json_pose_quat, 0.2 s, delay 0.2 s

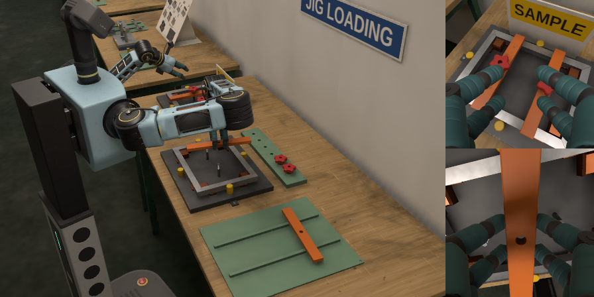R 427 -116 115, 0 -1 -100, -45 -89 1, 24, tips 19 -19 130, 19 21 131, -19 21 131, -19 -19 131. L 555 329 206, 75 13 -65, 17 -99 0, 31, tips 19 24 131, 19 -24 131, -19 -24 131, -19 27 131. Base. Camera -355 -1258 966, 48 69 -54, 80 -59 -4
{"right": {"position": [0.427, -0.116, 0.115], "rotation": [0.006, 0.973, -0.231, 0.000], "gripper": 0.024, "thumb": [0.019, -0.019, 0.130], "index": [0.019, 0.021, 0.131], "middle": [-0.019, 0.021, 0.131], "ring": [-0.019, -0.019, 0.131]}, "left": {"position": [0.555, 0.329, 0.206], "rotation": [0.037, -0.904, -0.078, -0.419], "gripper": 0.031, "thumb": [0.019, 0.024, 0.131], "index": [0.019, -0.024, 0.131], "middle": [-0.019, -0.024, 0.131], "ring": [-0.019, 0.027, 0.131]}, "base": [0.000, 0.000, 0.000]}

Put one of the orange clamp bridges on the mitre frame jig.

{"right": {"position": [0.418, -0.049, 0.094], "rotation": [-0.003, 0.991, -0.135, 0.000], "gripper": 0.009, "thumb": [0.019, -0.001, 0.123], "index": [0.019, -0.010, 0.116], "middle": [-0.019, -0.010, 0.116], "ring": [-0.019, 0.010, 0.116]}, "left": {"position": [0.555, 0.330, 0.206], "rotation": [0.037, -0.904, -0.077, -0.419], "ring": [-0.019, 0.027, 0.132]}}
